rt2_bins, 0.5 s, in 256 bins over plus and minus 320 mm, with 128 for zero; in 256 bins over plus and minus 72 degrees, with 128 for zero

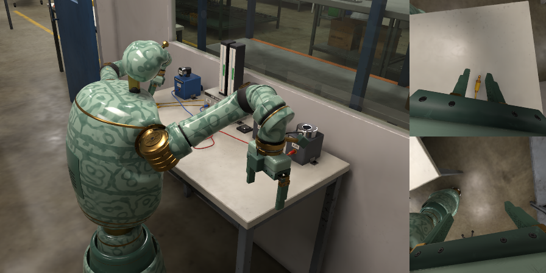R 236 -567 295, 0 0 -100, 0 -100 0, 110. L 377 592 87, -37 7 -93, 21 98 -1, 34. Base. Camera -274 -1166 875, 43 76 -49, 88 -48 2

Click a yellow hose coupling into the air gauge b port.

0 128 128 128 128 128 128 0 140 131 116 128 129 128 177 128 128 128
